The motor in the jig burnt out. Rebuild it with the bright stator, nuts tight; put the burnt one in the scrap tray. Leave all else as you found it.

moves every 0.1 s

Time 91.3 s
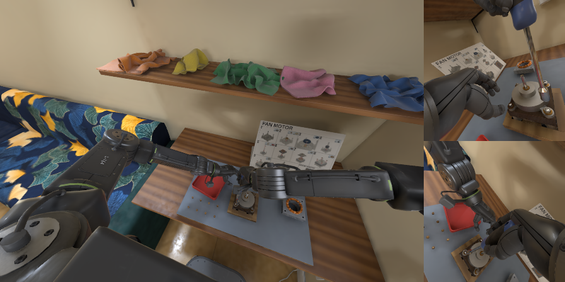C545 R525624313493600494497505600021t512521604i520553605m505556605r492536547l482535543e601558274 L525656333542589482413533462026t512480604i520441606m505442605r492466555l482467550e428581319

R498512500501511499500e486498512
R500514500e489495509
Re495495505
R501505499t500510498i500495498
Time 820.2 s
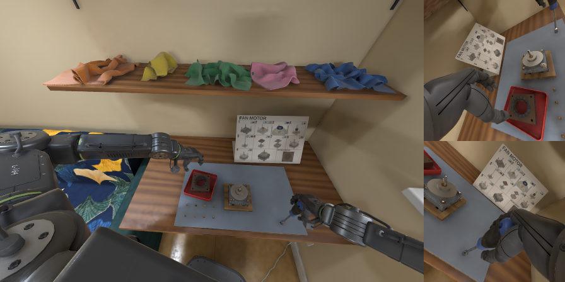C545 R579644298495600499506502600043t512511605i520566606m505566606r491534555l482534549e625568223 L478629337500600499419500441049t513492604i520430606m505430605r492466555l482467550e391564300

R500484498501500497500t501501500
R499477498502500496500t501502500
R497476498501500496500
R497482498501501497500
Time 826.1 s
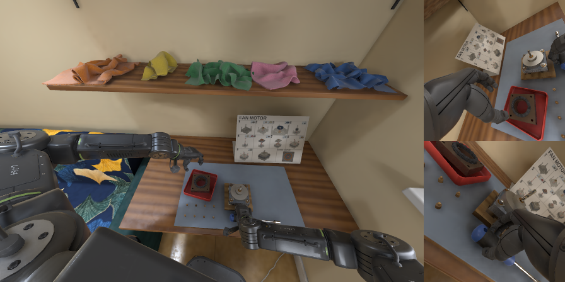C545 R528679302500600500507500600030t513516605i520557606m505558605r492535551l482534546e593604258 L478629337500600499419500441049t513492604i520430606m505430605r492466555l482467550e391564299

Rt500498500i500502500m500502500
Rt500498500i500502500m500503500
Rt500497500i500503500m500503500
Rt500494500i500509500m500507500r500500501l500500501
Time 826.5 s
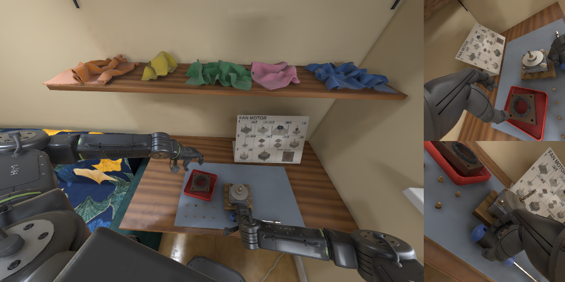C545 R528679302500600500507500600035t513513605i520560606m505561606r492535551l482534546e593604258 L478629337500600499419500441049t513492604i520430606m505430605r492466555l482467550e391564299

Rt500495499i500509499m500507499r500500502l500499502
Rt500498499l501499502
Rm500503500r500500502l501499502
R500500498t500501500r500500502
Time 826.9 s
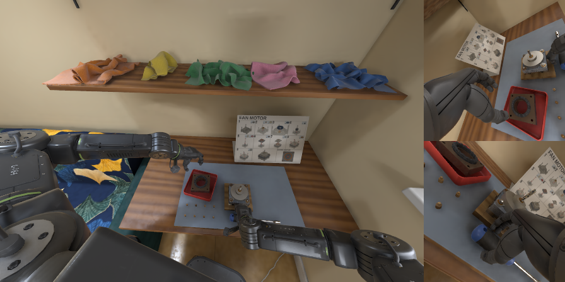C545 R528679302500600500507500600045t513510604i520568605m505567605r492534553l482533548e593604258 L478629337500600499419500441049t513492604i520430606m505430605r492466555l482467550e391564300

R500500496l500500502
R500497495i499501500
R500489495r500500501
R500480497i500499500
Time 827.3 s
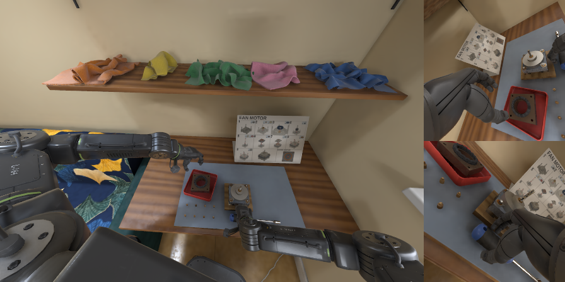C545 R528677300500600500507500600046t513510604i519569605m505568605r492534555l482533550e593604257 L478629337500600499419500442049t513492604i520430606m505430605r492466555l482467550e391564299

R500471498
R500466498e509485506
R499463496e509484507
R498462493e508485506
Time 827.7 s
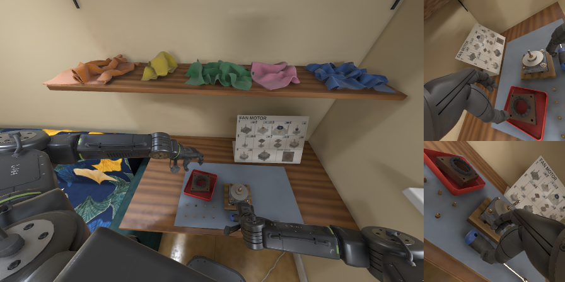C545 R528667300500600501507499600045t513510604i520568605m505568605r492534555l482533550e596600258 L478629337500600499419500441049t513492604i520430606m505430605r492466555l482467550e391564299

R496464490e507488505
R493465489500499501500e501472523
R493467488e492443549
R493464487e478415568
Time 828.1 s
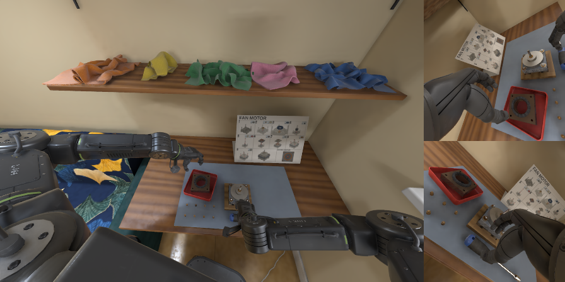C545 R525655297498600501506499600045t513510604i520568605m505568605r492534555l482533550e597592265 L478629337500600499419500442049t513492604i520430606m505430605r492466555l482467550e391564300

R496459485e466399569
R498459485499501498500e462407554
R499464486e466427535
R500474489e475452519
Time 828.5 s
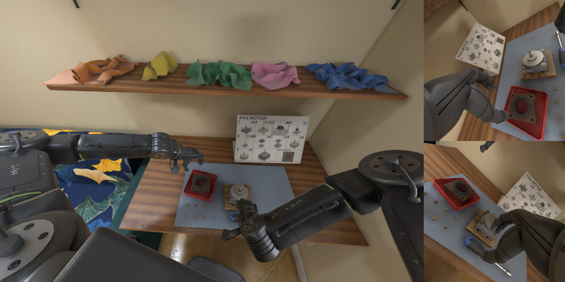C545 R524643292499600501506499600045t513510604i520568605m505568605r492534555l482533550e587563283 L478629337500600499419500441049t513492604i520430606m505430605r492466555l482467550e392564299

Re485474509
R501494496
hold
hold
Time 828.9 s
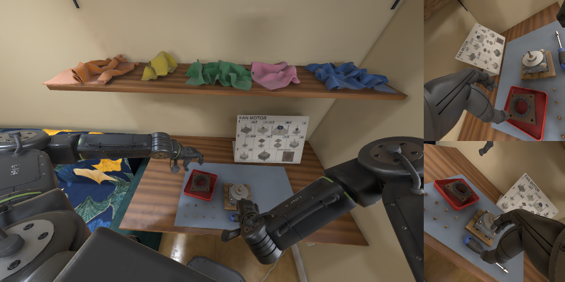C545 R524641291500600500507500600045t513510604i520568605m505568605r492534555l482533550e584557285 L478629337500600499419500442049t513492604i520430606m505430605r492466555l482467550e391564299

hold
hold
hold
hold
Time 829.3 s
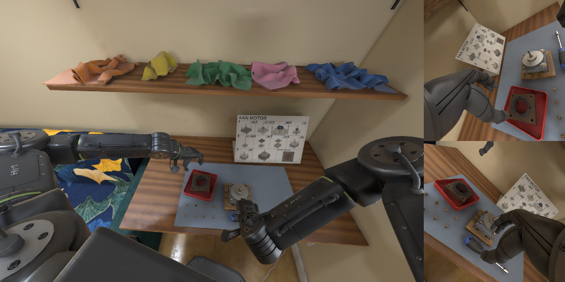C545 R524641291500600500507500600045t513510604i520568605m505568605r492534555l482533550e584556286 L478629337500600499419500441049t513492604i520430606m505430605r492466555l482467550e391564299

hold
hold
hold
hold
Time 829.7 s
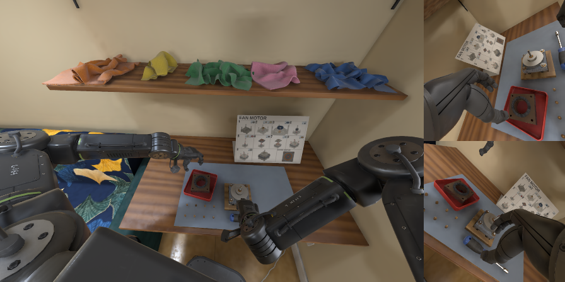C545 R524641291500600500507500600045t513510604i520568605m505568605r492534555l482533550e584556286 L478629337500600499419500441049t513492604i520430606m505430605r492466555l482467550e391564299

done
